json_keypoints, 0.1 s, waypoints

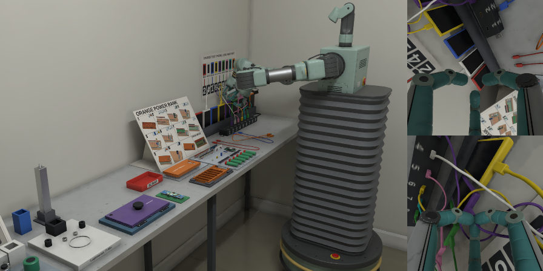R 735 -84 178, 40 1 -92, 92 1 40, 1, tips 0 -11 130, 7 3 132, -7 3 132. L 577 141 218, 71 1 -71, -71 -1 -71, 27, tips 0 21 133, 19 -11 132, -19 -11 133. Base. Camera -487 2041 679, 53 -80 -29, -84 -55 0
{"right": {"points": [686.8, -85.1, 288.3, 724.8, -84.3, 174.0, 744.5, -84.1, 182.5], "thumb": [0.0, -11.0, 129.7], "index": [6.9, 3.1, 131.7], "middle": [-6.8, 3.2, 131.9]}, "left": {"points": [492.1, 139.7, 302.9, 560.4, 140.5, 201.5, 593.6, 140.8, 234.7], "thumb": [0.0, 21.2, 132.7], "index": [18.6, -10.6, 132.5], "middle": [-18.7, -11.0, 132.9]}, "base": [0.0, 0.0, 0.000]}

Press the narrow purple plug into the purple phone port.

{"right": {"points": [686.1, -87.1, 273.3, 724.1, -86.4, 159.0, 742.5, -86.2, 166.9], "thumb": [0.0, -8.4, 129.4], "index": [-3.0, -1.2, 125.9], "middle": [3.3, -2.1, 126.1]}, "left": {"points": [494.1, 140.5, 302.5, 562.2, 141.2, 201.0, 595.3, 141.4, 234.0], "thumb": [0.0, 20.5, 132.9], "index": [18.8, -10.6, 132.4], "middle": [-18.3, -10.2, 132.8]}, "base": [0.2, 0.0, 0.000]}
